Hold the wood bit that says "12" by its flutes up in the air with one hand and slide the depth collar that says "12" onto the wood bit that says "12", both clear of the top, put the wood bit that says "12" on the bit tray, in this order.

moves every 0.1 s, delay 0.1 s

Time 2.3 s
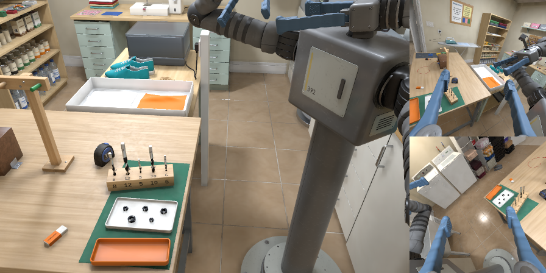C535 R526558473469554422421531553124e496576564 L546544423423521560561495579124e595598336

hold
R494503499 L495506499499500499500
R486508499500498501500 L487515497498500497500
R473515497501497503500 L475527494496500495500
R462520496501496504500 L465538492495500493500
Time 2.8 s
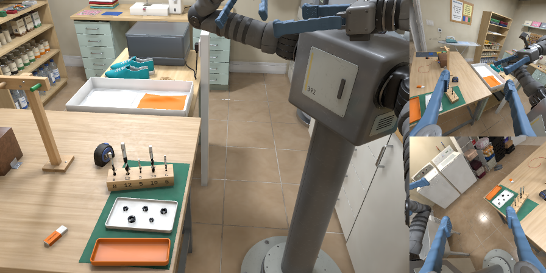C535 R523560473469554422420530552124e496578565 L544546423424524560561495579124e595599336

R454525495501495505500 L459545490494499492500
R449527495500495505500 L456549489493499492500
R448529495500495506500 L455550489492499491500
R447529495501495506500e513539517 L454551489492499491500e497515504
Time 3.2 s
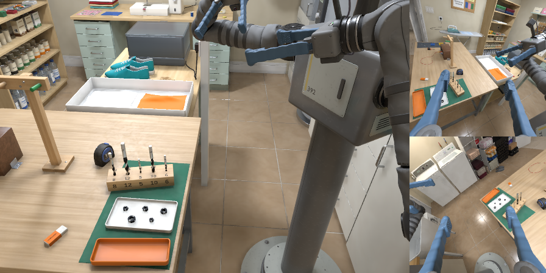C535 R508568471472553420416525547124e499592573 L530561420426534558560495580124e597605336

R448530494501495506500 L454551489492499491500
R448532495501495506500 L454552489493499491500
R450535495501495506500 L454551489493499491500
R452537495501495506500 L455551489492499491500
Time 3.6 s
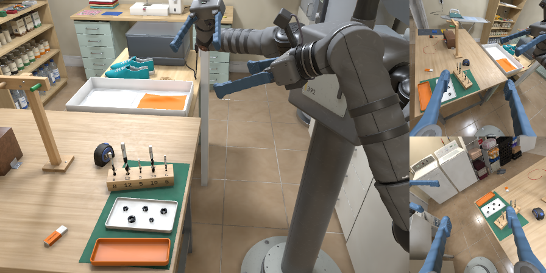C535 R490578469474552419411519541124e503604578 L515578416430547554560496580124e595610338

R454539495501496505500 L454551489492499491500
R456542495500496505500 L455551489492499491500
R459544496500497504500 L454550488492499491500
R461547496500497504460e510527500 L454550488492499491460e479503513
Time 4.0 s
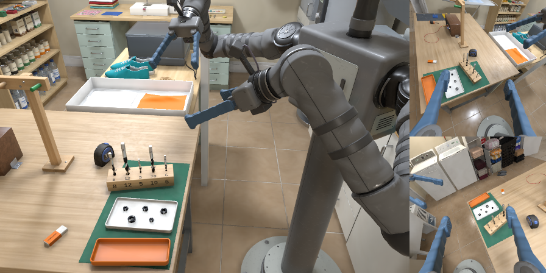C535 R475591467475551418408514536124e507613580 L499596412436559550559496581124e592612340

R464549497501497504460e509526499 L454550488492499491460
R467551497501497504460 L455550489493499491460
R470552497501497504500 L455550489492498491500
R472553497501497503460 L455550489492498492465
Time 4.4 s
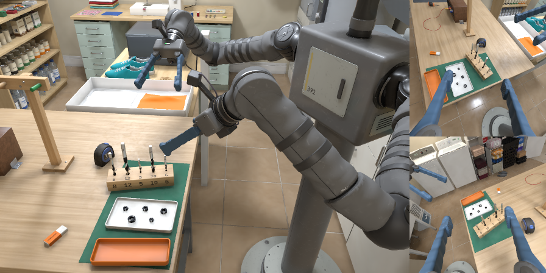C535 R462608466477551417406509532108e510622580 L484613408443570544558497581097e584612345

R473554497500497503460 L454550489492499492500
R473555497500498503460 L454550489492499492500
R473555496500498503460 L454550489492499492500
R474555495501498503460 L455549489492499492500
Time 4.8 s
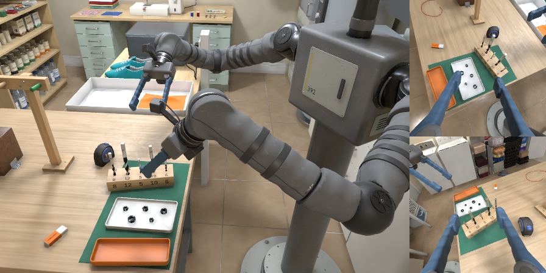C535 R453626465478550416404506529080e513629579 L469630404451579537558498582075e574611352

R475555491501498503460e503524482 L456550489492499492500
R477554486501498503476e501525478 L458552491492498492500
R482550480501498503500e500525474 L463554495493498492500
R486545475500498503500e498521473 L471555499494498493500
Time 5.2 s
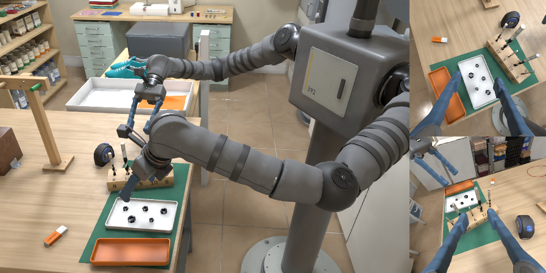C535 R445645461479550416403503525043e514637573 L454648401459586530557499582075e562609363

R491535475e497517476 L480549502495499495500
R494526479e498512480 L488538503496499497500
R496516486501500501500e498507487 L494525503
L497512502
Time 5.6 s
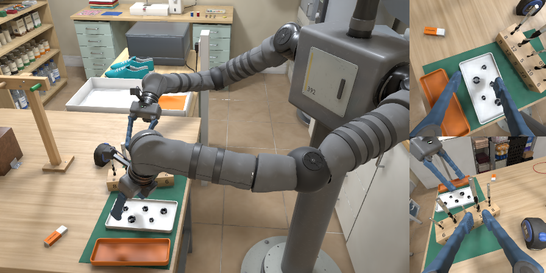C535 R442657453480550416403501524021e514644565 L447664401465590525556499583075e554610377

L499505501499500500500
hold
hold
hold
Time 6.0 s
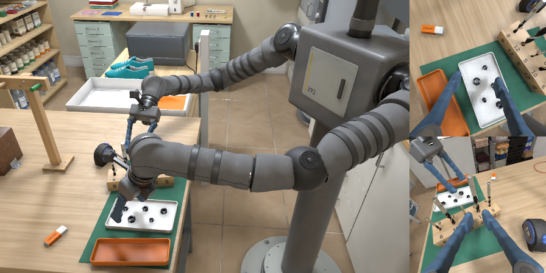C535 R441658452479550416403500524021e513644563 L447666401465591524556500583075e553611379

R499501496 L499502501500501500460
R498501492 L498506502500503500460
R497502487 L498510503500505500460
R496502485 L498513503500506500500
R497503483499500500500 L498514503500505500500
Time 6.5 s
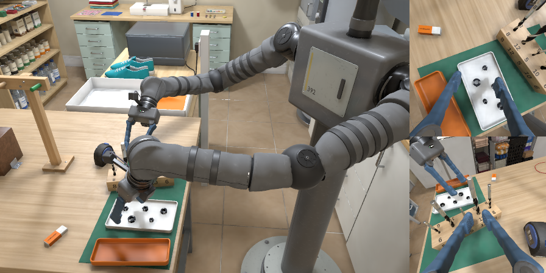C535 R440658449480550416403500524021e512645561 L447668402466591525559500580075e552611380

R496504482 L498515502499504500500
R496504483 L499514501499502500460
R496504485 L499512501500501500475
R497504487 L499511499
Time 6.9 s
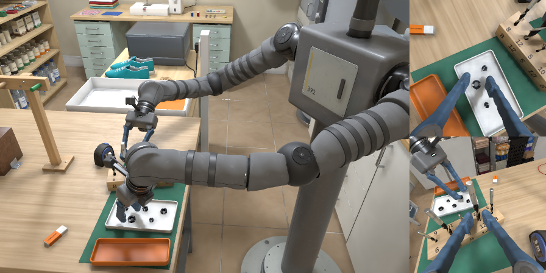C535 R439659444480550416403500523021e511646556 L446673403467591526563500578035e551612384

R497503489 L499510500
R498503490 L500509500
R498502492 L500508500
L500505500
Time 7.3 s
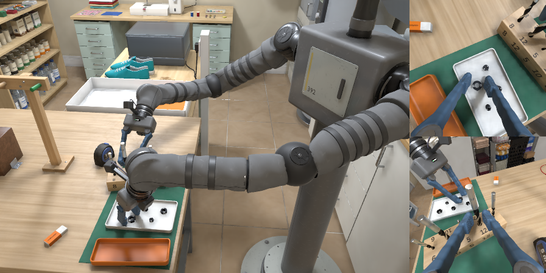C535 R438661440480550416403500524021e510646553 L446676402467591527563500578029e551613385

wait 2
R500500500500500500479 L500502501500500500490
L500502501500500500490
L500502501500500500490
hold
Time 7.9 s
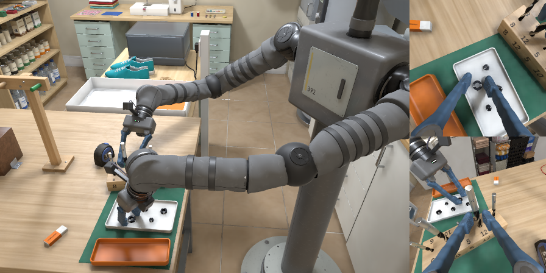C535 R438661439480550416403500524021e509646552 L446677402467591527563500578029e551613385

L500502500500500500477
hold
L500500500
R500496500 L500490500
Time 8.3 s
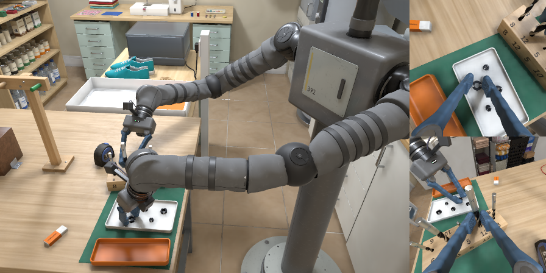C535 R438661439480550416403500524010e509646552 L446677402467591527563500578020e551613385

R500490500 L500477500
R500483500 L500459502500499500500
R500479500 L502447505500498500500
R500477500 L502439510500496500500e501477487
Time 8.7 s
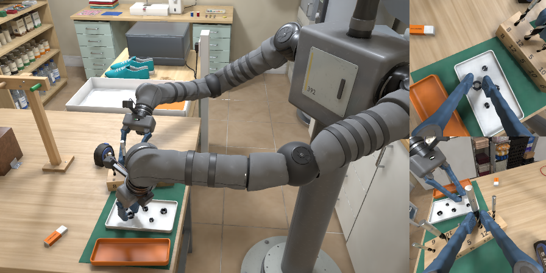C535 R438657439479550416403500524010e508644552 L446668403467591526562500578020e551609382

R500476500 L504437516500493500500e501477490
R500475498500499500500 L504437522500491500500
R501476495500498500500 L505439526500489500500
R501478489500495500500 L505440528500488500500
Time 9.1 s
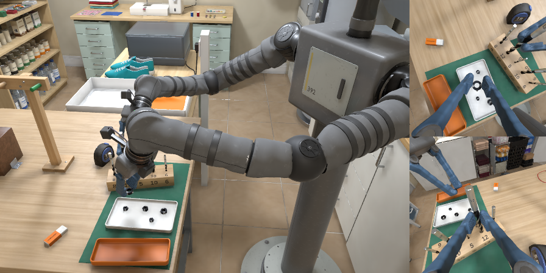C535 R438650439480550416403500524010e506642552 L447650407465591524557501582020e551603379

R502480484500493500500 L506441528500487500500
R502484480500492500500 L505440528501487500500
R503487479500491500500 L504441528501488500500
R503490480500492500500 L498448528501489499500
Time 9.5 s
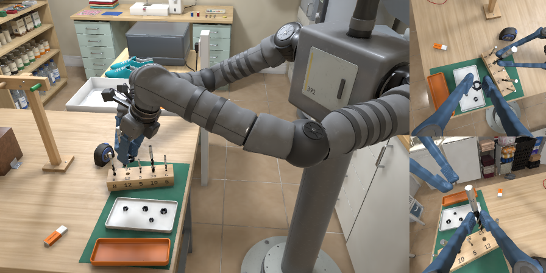C535 R439643434485550415401500517010e502638548 L448630416461590518544501590020e550593379

R502491482500493500500 L490458527500491499500
R502493486500495500500 L483475521
R501495490500496500500 L480489515499497501500
L485499507
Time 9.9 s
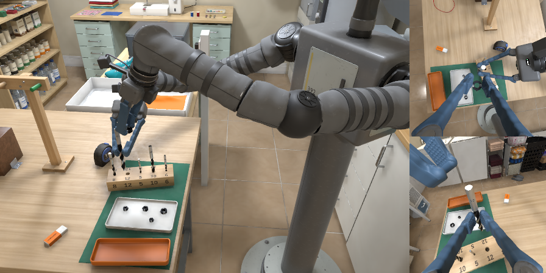C535 R440640428493550414400500508010e499634542 L446614425461591514534500594020e547581390

hold
hold
hold
hold
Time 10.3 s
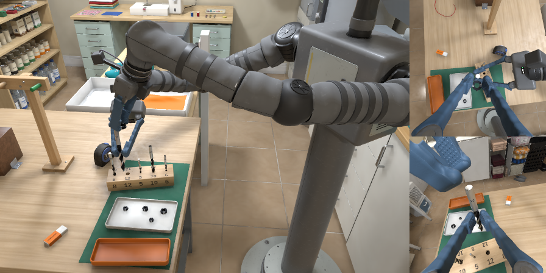C535 R440640427495550413400500506010e498634540 L442614427460590513533501594020e545580395

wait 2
L494500502501500500500
L488499504
L484499506
L486500505
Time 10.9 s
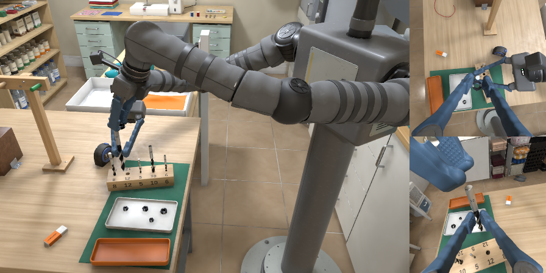C535 R440640427495550414400500506010e498634540 L441614428460590514533500594020e544579398

L492502503
L496502501
hold
hold
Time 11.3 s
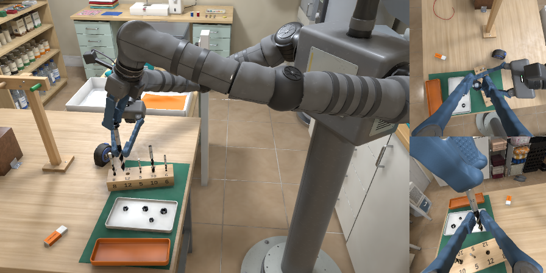C535 R440640427495550414400500506010e498634540 L437614429460590514533500594020e543577406

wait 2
L500501500
L500503500
L500504500
L500504500
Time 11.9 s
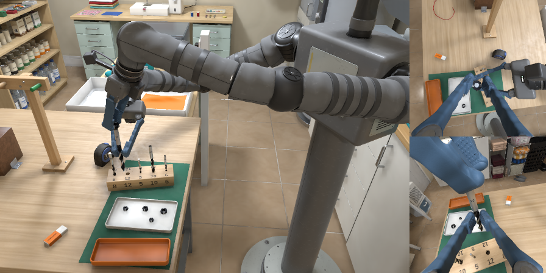C535 R440640427495550413400500506010e498634540 L437615429459590514533500594020e543577406

L500503500
L500503500
hold
L500503500
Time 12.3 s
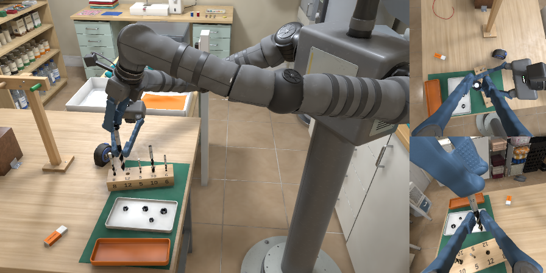C535 R440640427495550413400500506010e498634540 L437616429459590514533500594020e543578405

L500503500
L500505500
L500506500
L500507500
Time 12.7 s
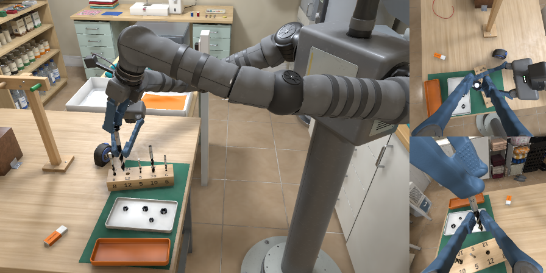C535 R440640427495550413400500506010e498634540 L437617429460590514533500594020e543579404

L500507500
L500507500
L500507500
L500507500
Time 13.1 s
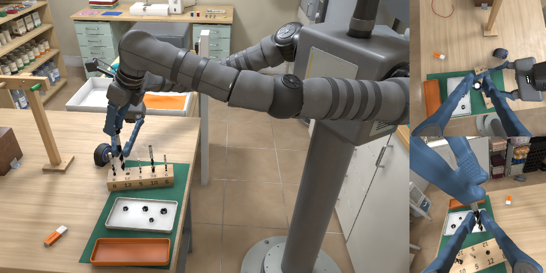C535 R440640427495550414400500506010e498634540 L437620429459590514533500594020e543581403

L500507500
L500507500
L500507500
L500507500
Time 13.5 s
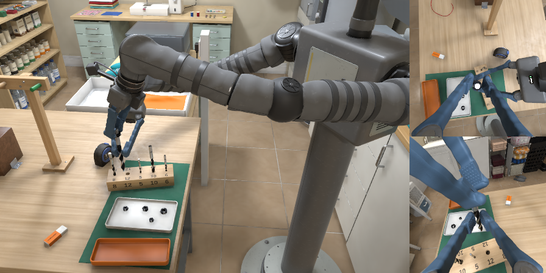C535 R440640427495550413400500506010e498634540 L437622429459590514533500594020e543582403

L500507500
L500507500
L500507500
L500508500501500500500
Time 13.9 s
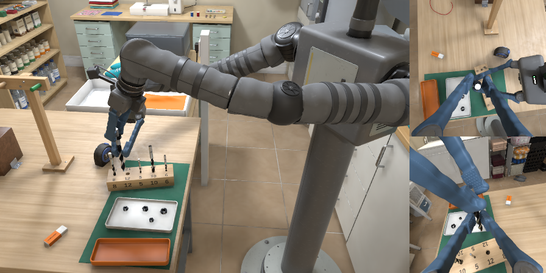C535 R440640427495550414400500506010e498634540 L437624429459590514533500594020e543584402

L500508500
L500508500
L500507500
L500507500
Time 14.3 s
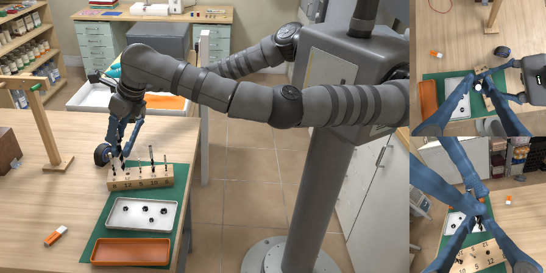C535 R440640427495550414400500506010e498634540 L437627429459590515533499594020e543586401

hold
hold
hold
hold
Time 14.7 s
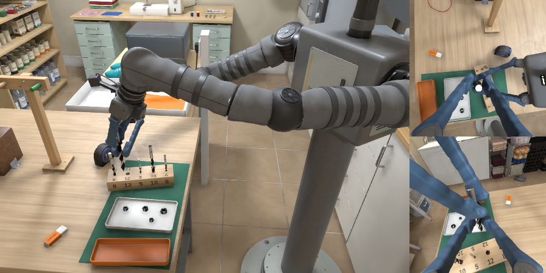C535 R440640427495550414400500506010e498634540 L437629429459590515533499594020e543587400

L500500500500500500522
hold
hold
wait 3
L506498498e502506491
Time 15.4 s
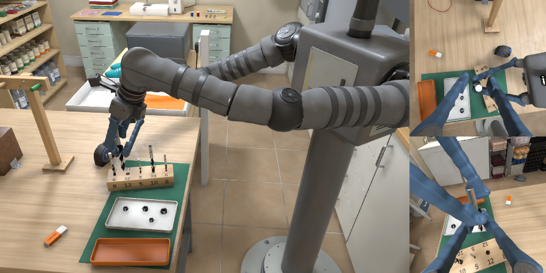C535 R440640427495550413400500506010e498634540 L437629429459590515533499594042e543587400

L516494494
L527490485500498500500
L535487473500496500500
R501501497502499502500 L538485462500492500500
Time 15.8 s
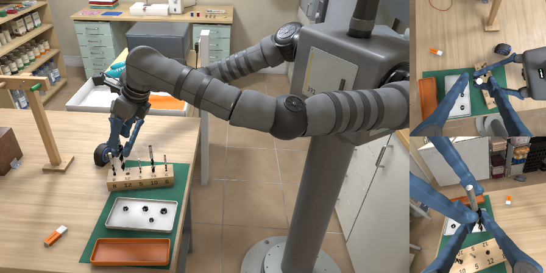C535 R440640427495550413400500506010e498634540 L441627427459590514532500595042e545589393

R502502494504496505500 L537485451500487499500
R504504488507493508500 L534485443500484499500
R506506483509491511500 L532486439500482499500e527497454
R507507479511489513500 L532486438501482499528e528497457
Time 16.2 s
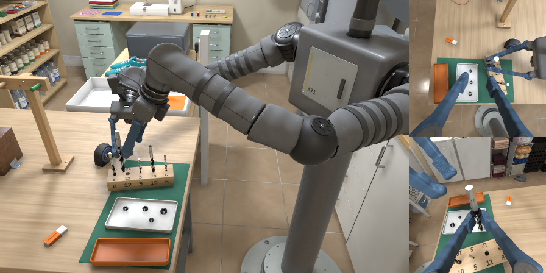C535 R440640425495553415400496503010e497632539 L453622413457590509520500598042e553590374

R508508477512488515500 L531486437501482499500e529496460
R508509478512487516500 L531485438501482499500e530493463
R508509477512487516500 L531485438500482499500
R508509478512487516500 L532485439500482499500e533484466
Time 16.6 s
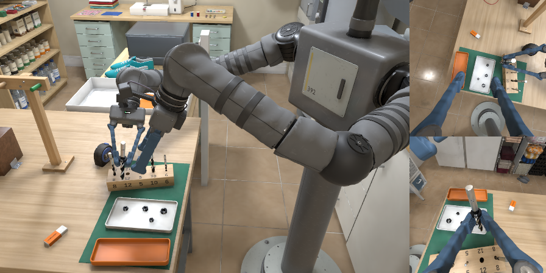C535 R443644417497564423404478485010e493625530 L466617389456590499497499600070e566588356

R508508477513487516500 L532485438500482499500e534482469
R508508477513487516500 L532485438500482499500
R508508477513487516500 L531485438500482500500
R507508477512487516500 L531486440500482500500
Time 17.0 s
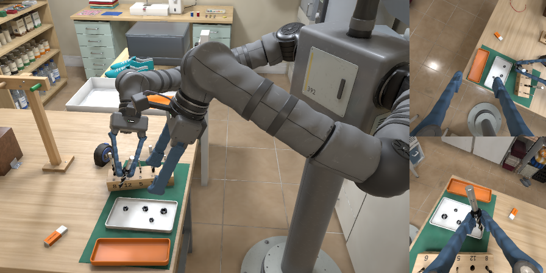C535 R446646410496572431411465469010e491620523 L475612371457590491478499598070e575584348

R507508477512487516500e499486470 L529487443499483500500
R507508477512487515500 L526489451499486499500
R507508477513488515500 L520491462500489499500
R507508477513488516500 L513493475500492499500
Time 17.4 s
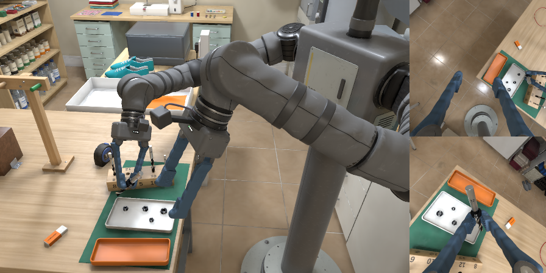C535 R448650401490581442427455449010e491614511 L486607350460590482458499591070e587580340

R508508477513487516500 L507497487
R507509477512487516500
R507509477512487516500
R507511477512487516500
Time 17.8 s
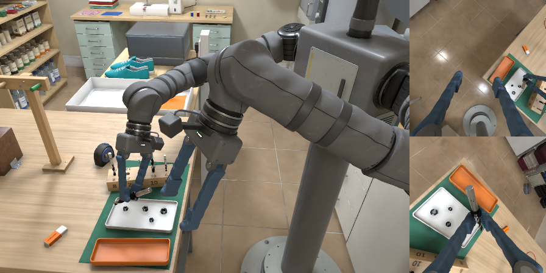C535 R451652394484586452442452434010e492609503 L489606345462590480453499588070e588580340

R507511477512487516500
R507513477512487516500
R507514477512487516500
R507516477512487516500
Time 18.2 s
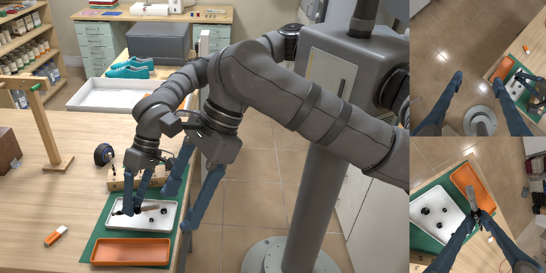C535 R453657385473588462465454418010e496605489 L489606345462590480453500588070e588579340

R507517477512487516500
R507517477512488516500
R507517478512488515500e519494467
R506514481510490513500e518494471
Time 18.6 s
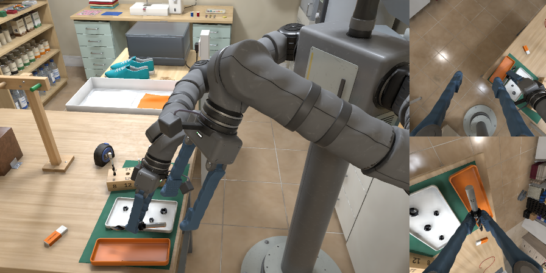C535 R455662379463587468484460410010e500604480 L489606345462590480453500588070e588579340

R504511486508492510500e514494478
R502506491505495506500e510497486
R501503495e505498493
R500501498501499501500
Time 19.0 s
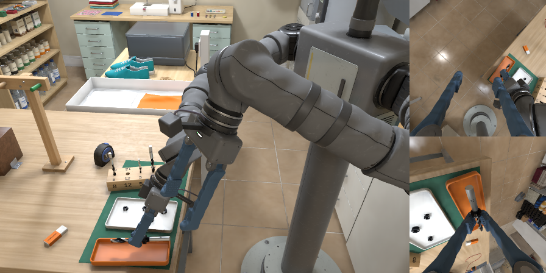C535 R457666373454585473499469405010e506602471 L489606345462590480453500588070e588579340

hold
R501500500
hold
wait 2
R492506500
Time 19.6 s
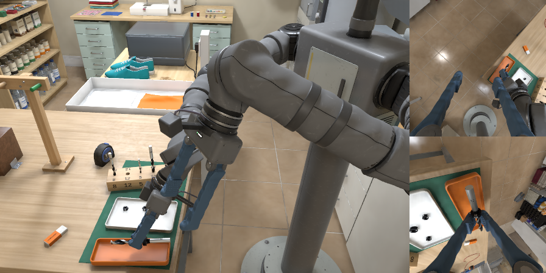C535 R457667373454585473499470405010e506602471 L489606345462590480453500588070e588579340

R485513499499500500500
R481519499
R482520499
R487517499
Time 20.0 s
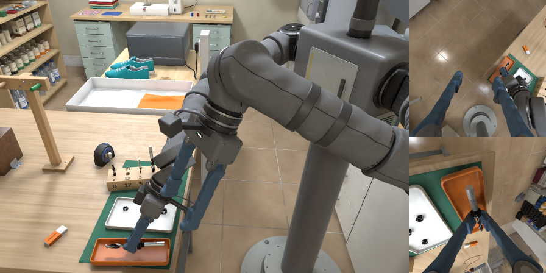C535 R453671372455585473499469405010e508604469 L489606345462590480453500588070e588579340

R493515499
hold
R500504500
hold
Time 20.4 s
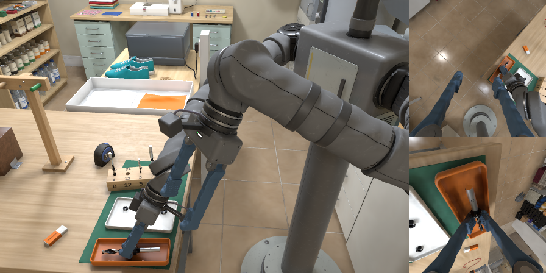C535 R450675372454584473500469405010e511607467 L489606345462590480453500588070e588579340

hold
hold
R500500500500500500510
hold
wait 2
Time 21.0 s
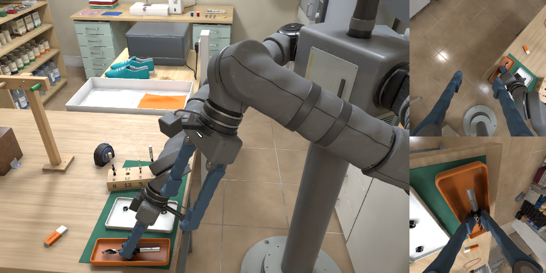C535 R450676372454584473499469405010e511607467 L489606345462590480453500588070e588579340

hold
hold
R500496501
R500485501
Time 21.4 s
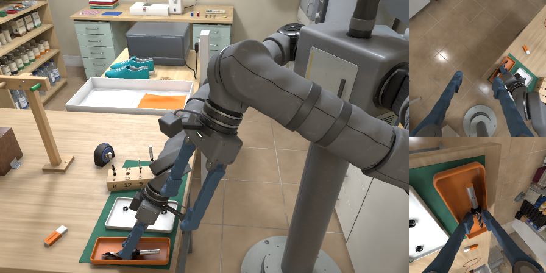C535 R450675372454584472500469405020e511607467 L489606345462590480453500588070e588579340

R503470503
R509456508
R517451514
R523451520501500499500
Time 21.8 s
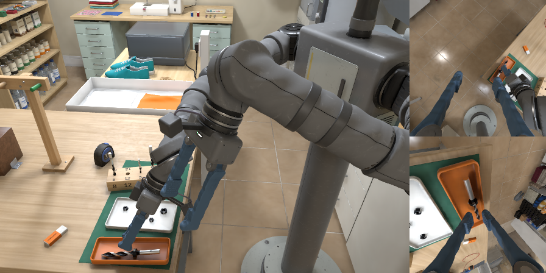C535 R452665373454584472500469405021e507603470 L489606345462590480453500588070e588579340

R525458521501500499540
R521467519501500499540
R515479513501500499540e491487515
R508489507501501499540
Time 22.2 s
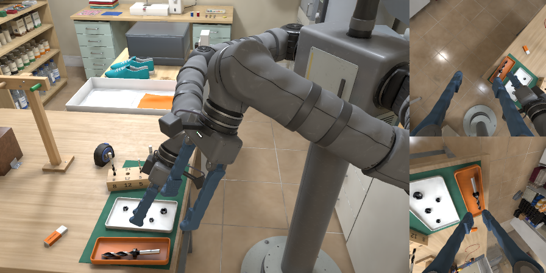C535 R459651380454584473500469405026e499592480 L489606345462590480453500588070e588579340

R503496502500500499534
hold
hold
R500500500
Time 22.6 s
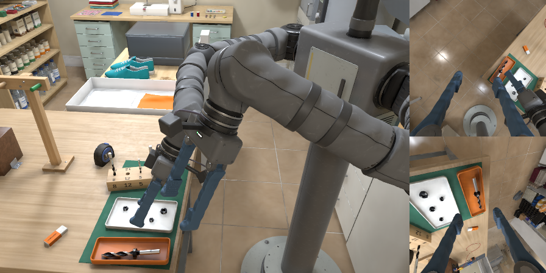C535 R461649381454585473499469405070e498591482 L489606345462590480453500588070e588579340

hold
hold
hold
hold
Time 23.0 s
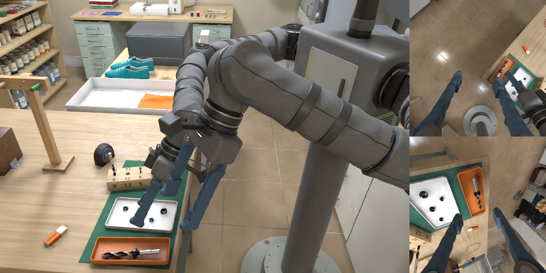C535 R461649381455585473499469405070e498591482 L489606345462590480453500588070e588579340

hold
hold
hold
hold
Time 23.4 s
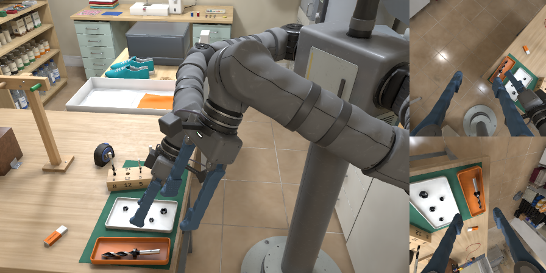C535 R461649381455585473499469405070e498591482 L489606345462590480453500588070e588579340

done
